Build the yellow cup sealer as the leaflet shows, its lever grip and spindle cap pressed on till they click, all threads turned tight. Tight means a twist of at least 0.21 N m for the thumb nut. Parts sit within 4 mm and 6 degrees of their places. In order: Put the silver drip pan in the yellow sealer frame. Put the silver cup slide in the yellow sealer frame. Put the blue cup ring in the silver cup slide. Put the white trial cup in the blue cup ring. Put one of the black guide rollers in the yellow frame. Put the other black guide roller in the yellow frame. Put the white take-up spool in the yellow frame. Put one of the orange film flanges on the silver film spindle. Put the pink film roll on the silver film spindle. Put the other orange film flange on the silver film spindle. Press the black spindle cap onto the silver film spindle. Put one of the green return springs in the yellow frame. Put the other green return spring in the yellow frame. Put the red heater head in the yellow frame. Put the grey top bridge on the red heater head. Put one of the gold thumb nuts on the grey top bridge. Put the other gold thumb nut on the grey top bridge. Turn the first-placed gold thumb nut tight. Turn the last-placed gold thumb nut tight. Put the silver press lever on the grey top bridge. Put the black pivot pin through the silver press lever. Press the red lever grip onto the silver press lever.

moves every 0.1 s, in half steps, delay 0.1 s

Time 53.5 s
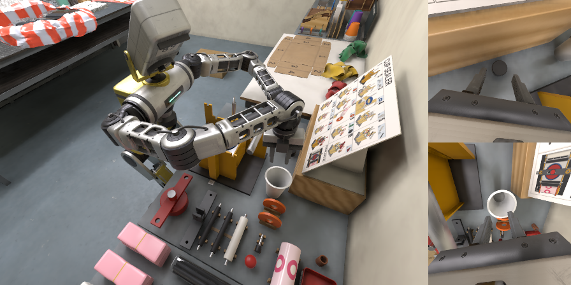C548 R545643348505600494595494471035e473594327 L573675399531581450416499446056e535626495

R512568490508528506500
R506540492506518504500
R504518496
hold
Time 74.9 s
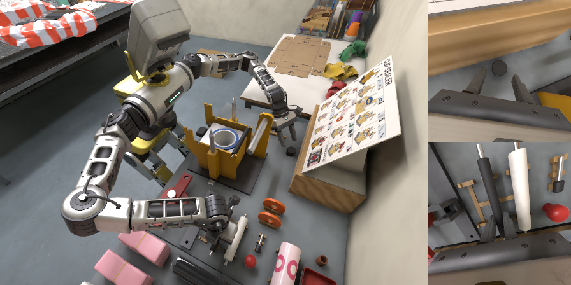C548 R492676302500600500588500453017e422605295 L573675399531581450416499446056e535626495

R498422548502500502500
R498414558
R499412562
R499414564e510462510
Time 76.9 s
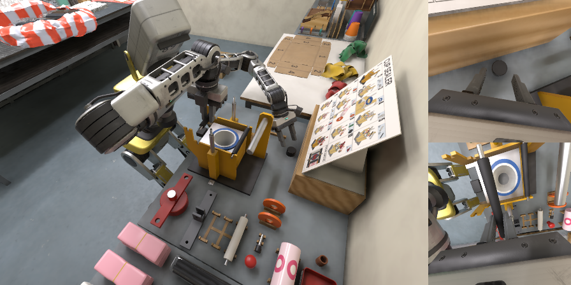C548 R486617378496600502588504453017e444567320 L573675399531581450416499446056e535626495

R480590549502500502500e533508513
R480592541e531510513
R481584531502500502500e530512511
R487568521e526514507
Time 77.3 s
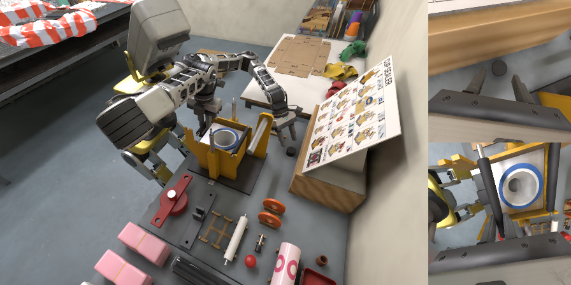C548 R482637387495600503588506453017e452569323 L573675399531581450416499446056e535626495

R492536508e514508503
R498512502
hold
R500498500
hold
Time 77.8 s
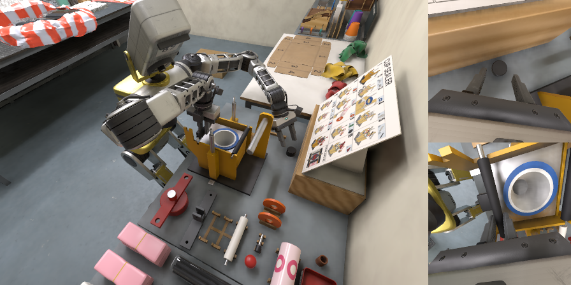C548 R481642388494600503588506453017e454570323 L573675399531581450416499446056e535626495

hold
hold
R500508500
R500514502
R498520502
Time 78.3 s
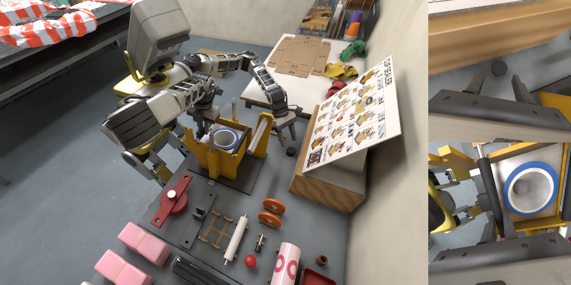C548 R481643388494600503588506453017e454570323 L573675399531581450416499446056e535626495

R500520500
R500520498
R500518500
R500512500
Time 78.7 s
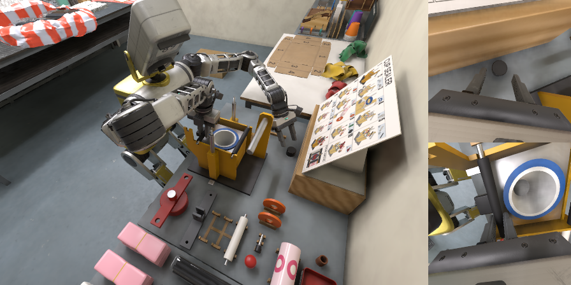C548 R481647388494600503588506453017e455572323 L573675399531581450416499446056e535626495

hold
hold
hold
R500500500500500500515
hold
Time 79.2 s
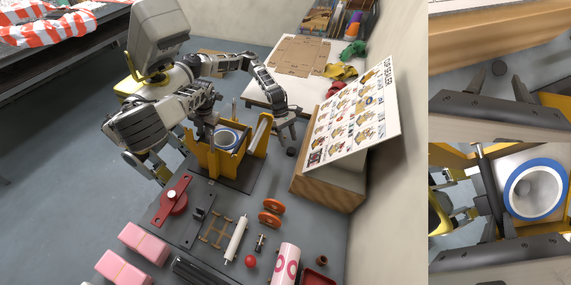C548 R481648388494600503588506454017e456572323 L573675399531581450416499446056e535626495

hold
hold
R500486500
R502462500
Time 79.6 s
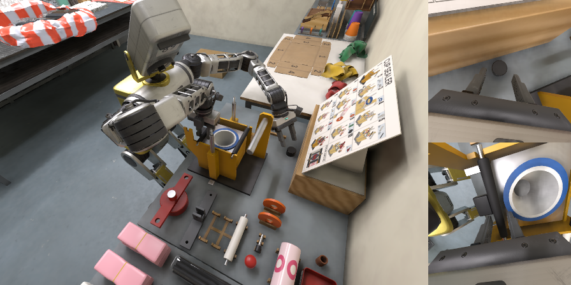C548 R481647388494600503588506454032e456572323 L573675399531581450416499446056e535626495

R508434494e474480497
R515412483e464476494
R523402469e464482490
R530406457500500498500e467488487
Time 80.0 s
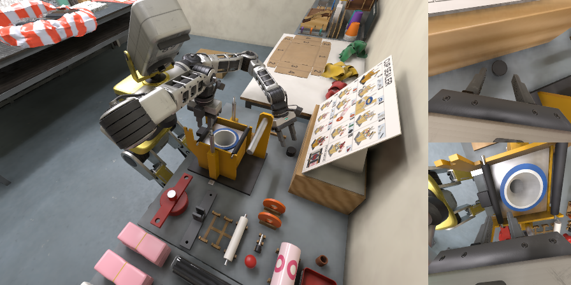C548 R484630385495600503588506454032e449568322 L573675399531581450416499446056e535626495

R536416442498500498500e471496485
R539426430498500498500e477502485
R541444418e479508479
R538466408498500498500e481514475
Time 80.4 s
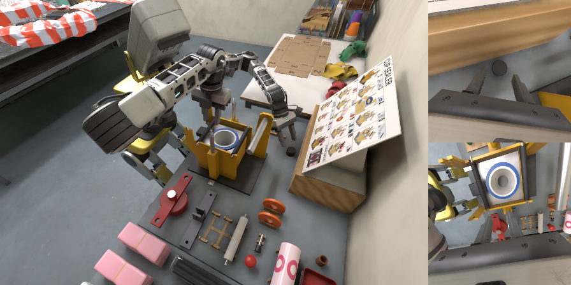C548 R492614371496600503588505454032e444568318 L573675399531581450416499446056e535626495

R534492400e483524471
R530514399498500498500e481532465
R524536401498500498512e480538463
R520550405e480542463
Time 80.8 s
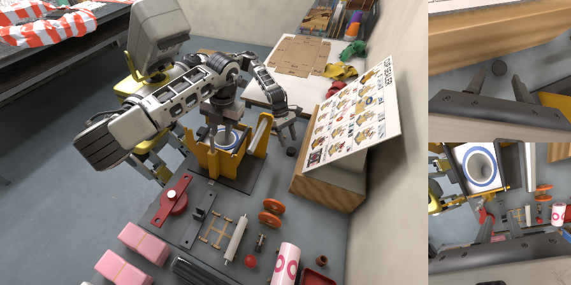C548 R498616350497600502588504454032e440575311 L573675399531581450416499446056e535626495

R516562409498500498500e479542465
R512570415e479542469
R509574420
R507578422
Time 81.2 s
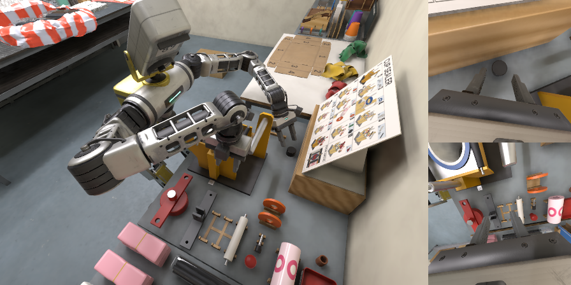C548 R501630331498600502589503454044e436584304 L573675399531581450416499446056e535626495

R505580424498500498500
R505582426
R505582428e485534485
R505582428500502498500
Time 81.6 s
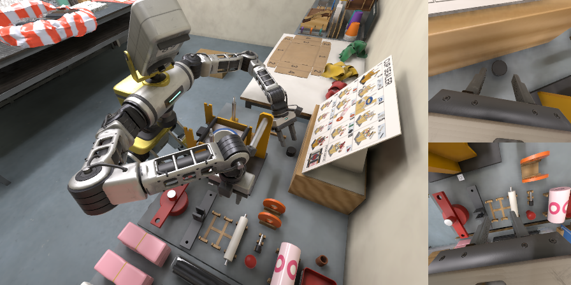C548 R502646317498600501589502454044e433592300 L573675399531581450416499446056e535626495

R505580428
R503582428498500498500
R505574434
R504560446498500498500
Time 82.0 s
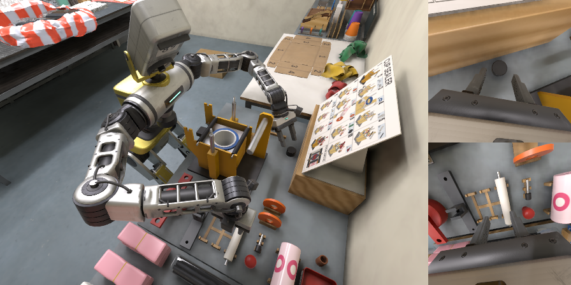C548 R503665300499600501588501453044e432601297 L573675399531581450416499446056e535626495

R502540464
hold
R502502498
hold
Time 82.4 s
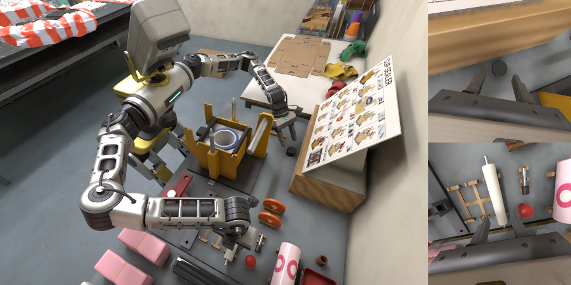C548 R504670295500600500588500453044e432604297 L573675399531581450416499446056e535626495

hold
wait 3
R500520500e498502500
R500540500e504508500
R498552500e506514500
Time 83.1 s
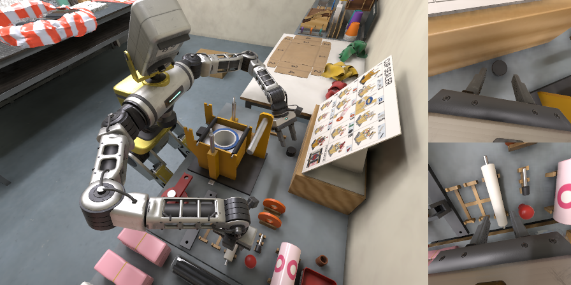C548 R504674295500600500588500453044e433605297 L573675399531581450416499446056e535626495

R498550500
R500542500
R500530500
R500516500
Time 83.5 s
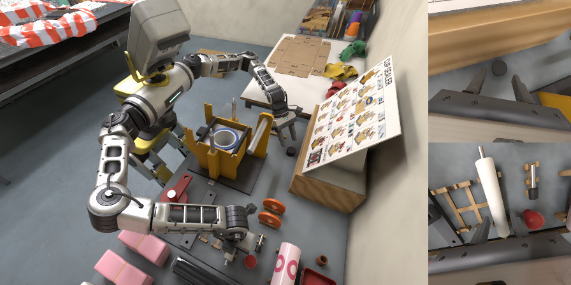C548 R503683295500600500588500453044e434608297 L573675399531581450416499446056e535626495

hold
hold
R500498500500498498460
R500500500500498498460
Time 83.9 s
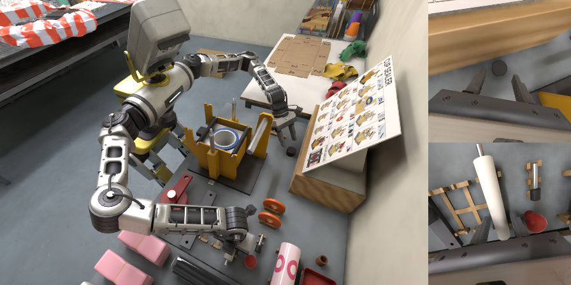C548 R503684295500600500589500454027e434608297 L573675399531581450416499446056e535626495

R500500500500500500473
hold
hold
hold
R500476500
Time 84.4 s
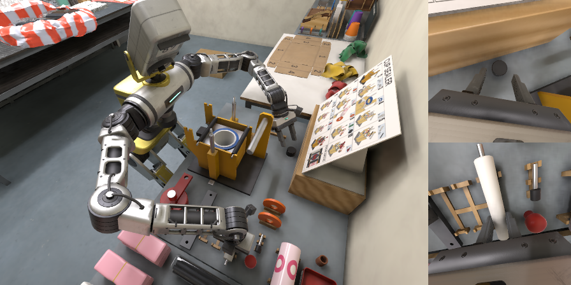C548 R503684295500600500589500454027e434608297 L573675399531581450416499446056e535626495

R500454500
R498442510502500502500
R495446524
R492438542502500504500e492472502
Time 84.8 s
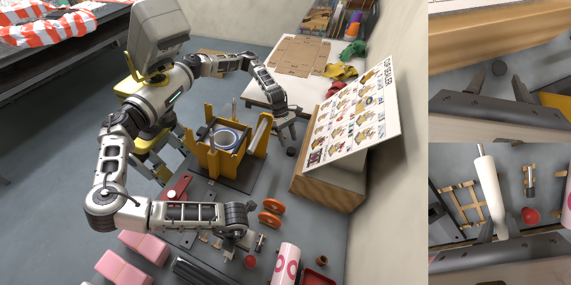C548 R503676296500600500589500454027e433606297 L573675399531581450416499446056e535626495

R486428557502500504500e492464504
R487420567502500504500e494462506
R487418569502500504500e496462508
R487416569504500504500
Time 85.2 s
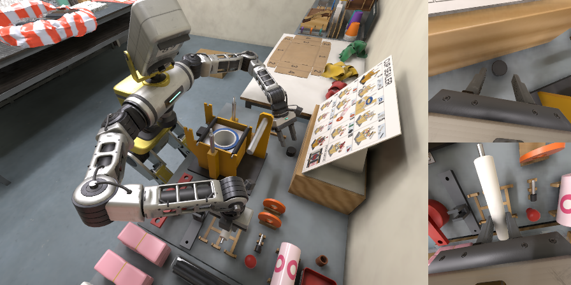C548 R500659309497600501589503454027e431597298 L573675399531581450416499446056e535626495

R487416569504500504500
R487418569502500504500
R489418569502500504500
R487418569502500504500e513456519
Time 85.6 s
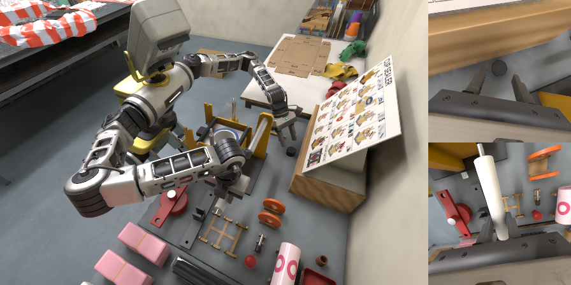C548 R497641323495600503588506454027e432590301 L573675399531581450416499446056e535626495

R487418569502500504500e515454523
R485420573502500504500e515456525
R485424575502500504500e517458527
R481430579504500504500e517458529
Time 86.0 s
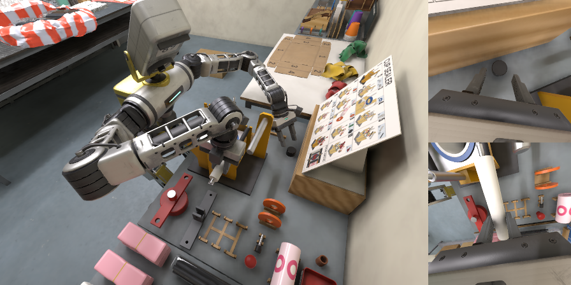C548 R494624339492600504588509454027e435580306 L573675399531581450416499446056e535626495

R479436583504500504500e517458531
R476446587502500504500e517460533
R470458593502500506500e517462533
R464480598504500506500e515468531
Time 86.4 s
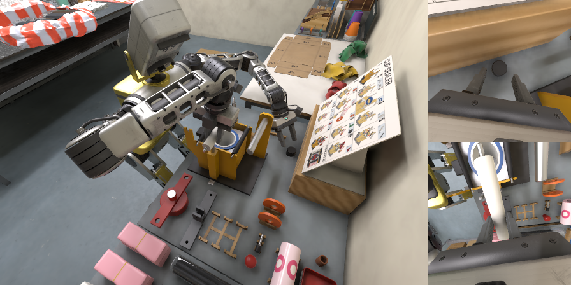C548 R489612357489599506588512454027e439571313 L573675399531581450416499446056e535626495

R462500598504500504500e515474529
R460522594504500504500e517482527
R458538588504500506500e521486525
R457552582504500506500e523490521
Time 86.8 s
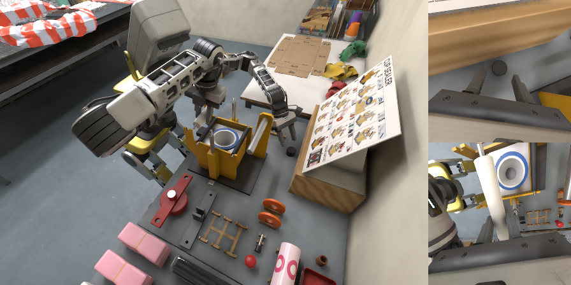C548 R481613377485599507587516454027e443566319 L573675399531581450416499446056e535626495

R461560574504500504500e527494521
R468558557504500504500e525500517
R478548539e521502513
R489528518
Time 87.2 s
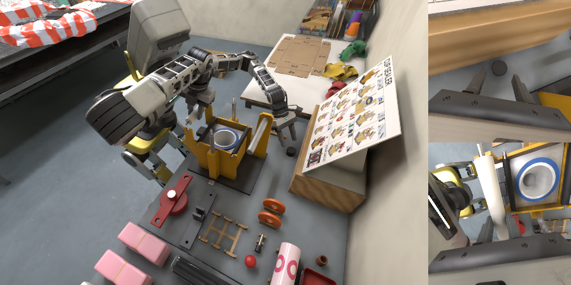C548 R473625391482598509587520455027e448566324 L573675399531581450416499446056e535626495

hold
R502500500
hold
hold
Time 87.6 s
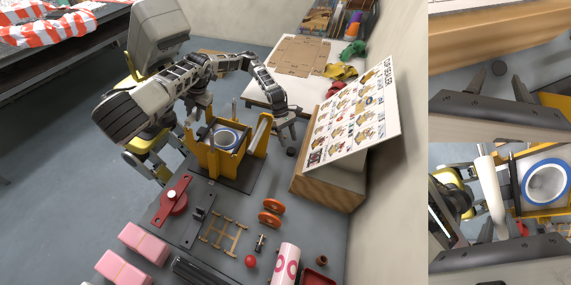C548 R472627393482598510587520455027e448566324 L573675399531581450416499446056e535626495

R500500500
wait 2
R500506500
R500512502
R500516502
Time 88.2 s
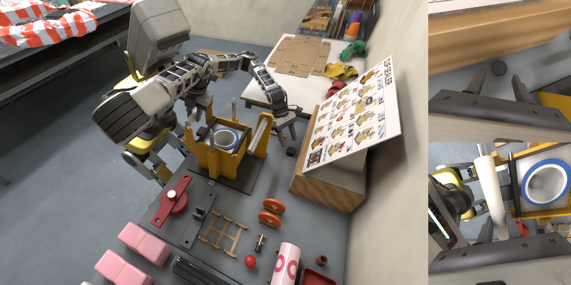C548 R472628393482598510587520455027e449566324 L573675399531581450416499446056e535626495

R500516500
R500516500
R500518500
R500518500
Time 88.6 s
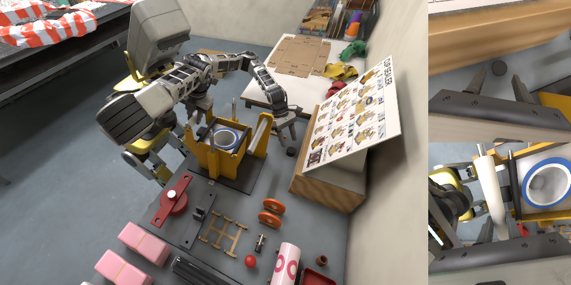C548 R472632393482598510587520455027e450567324 L573675399531581450416499446056e535626495

R500516500
R500510500
hold
hold
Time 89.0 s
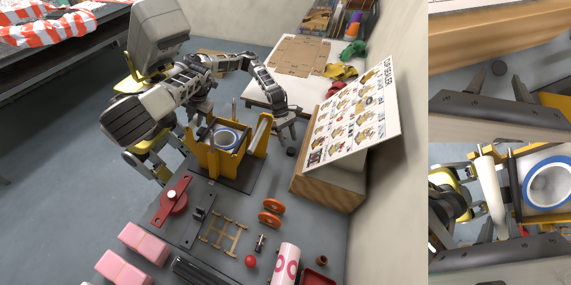C548 R472634393482598510587520455027e451568323 L573675399531581450416499446056e535626495

R500500500500500500515
hold
hold
hold
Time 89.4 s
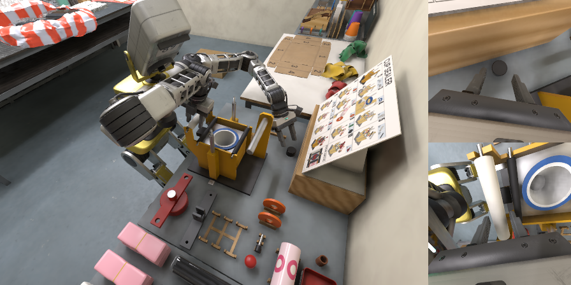C548 R472635393482598510587520455042e451568323 L573675399531581450416499446056e535626495

R500496500
R504476498e492490502
R510454496e486486503
R518452491498500498500e486488503
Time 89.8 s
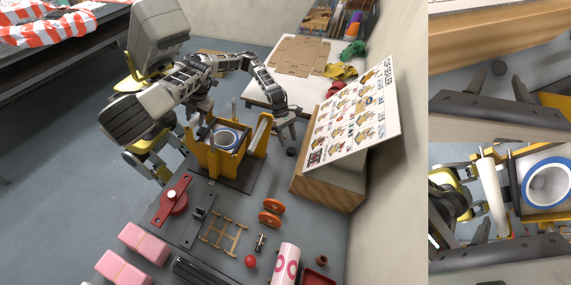C548 R473630392482598510587520455042e450566324 L573675399531581450416499446056e535626495

R527460485498500496500e492494502
R551468472496500492500e498498500
R574472459496500490500e504504500
R586478446496500490500e510510498
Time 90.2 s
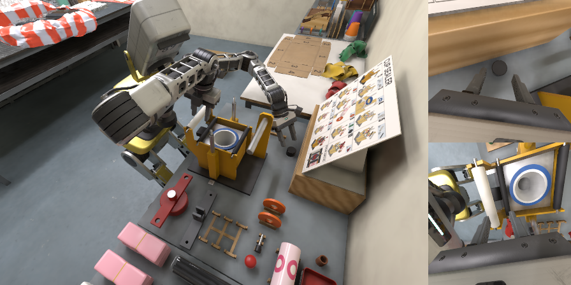C548 R484622387487599507588515454042e449566324 L573675399531581450416499446056e535626495

R587484438494500490500e512512496
R585490430494500490500e512514494
R583496424494500490500e512518492
R577506417496502490500e507520488
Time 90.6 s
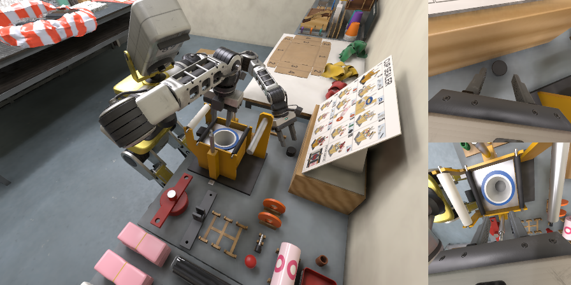C548 R502619372494600503589507454042e452569322 L573675399531581450416499446056e535626495

R570516413496502490500e505522484
R562526411494500490500
R556538412494500488540
R548550414494500488540
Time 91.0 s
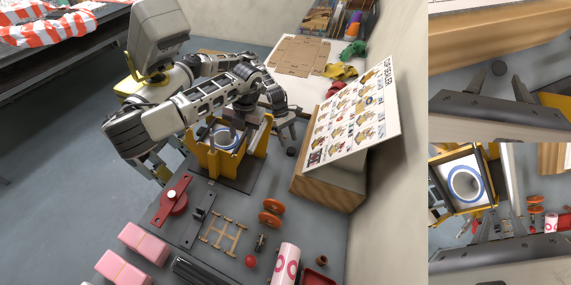C548 R516625354501600500588499453059e453575318 L573675399531581450416499446056e535626495

R543562416494500488537e497532474
R539572426494500488500e499534476
R539580434494500488500e503536480
R542586446494502488500
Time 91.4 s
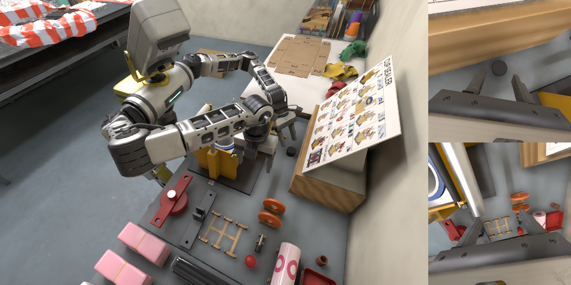C548 R524640338509600496588490454082e453583313 L573675399531581450416499446056e535626495

R546590456494502490500
R551592468496500490500
R553590474496500490500e532544505
R547574482496500490500e530538509
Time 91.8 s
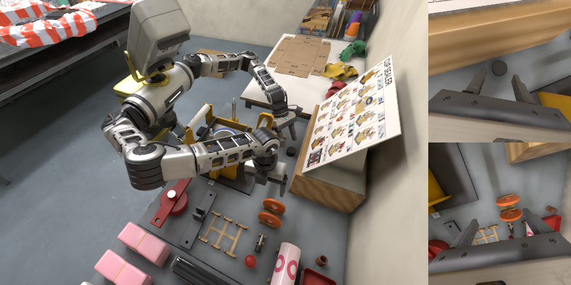C548 R535659330515598492587483453096e459593312 L573675399531581450416499446056e535626495

R538556488e524528511
R522532495498500496500
hold
hold
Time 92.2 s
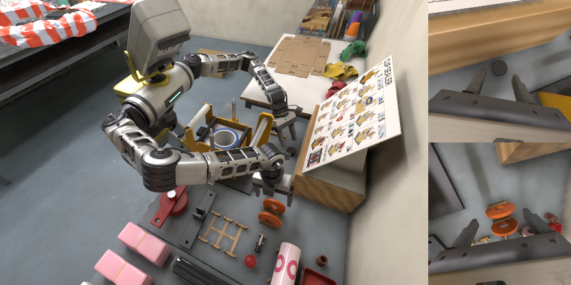C548 R540667328518598490586479454096e462597314 L573675399531581450416499446056e535626495

hold
hold
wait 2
R504520498
R508540496
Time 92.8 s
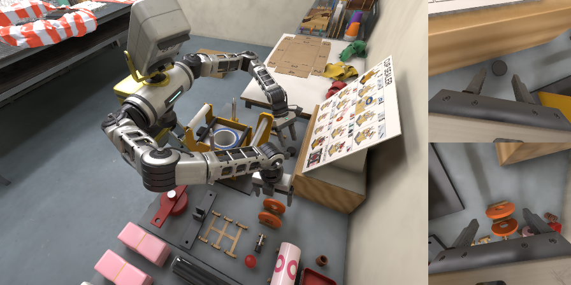C548 R540668328519598490586479454096e463598314 L573675399531581450416499446056e535626495

R510550496500498500500
R512546496
R508540498
R506530498
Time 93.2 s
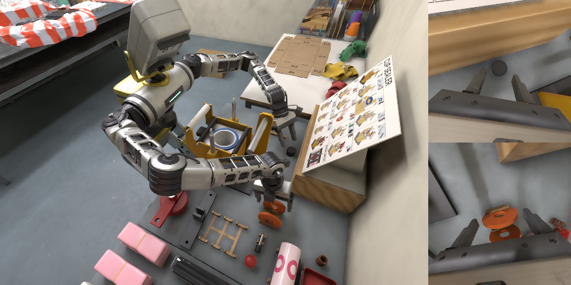C548 R542678327519598490587479455096e465604315 L573675399531581450416499446056e535626495

R502516498
hold
hold
R502498500500500500460
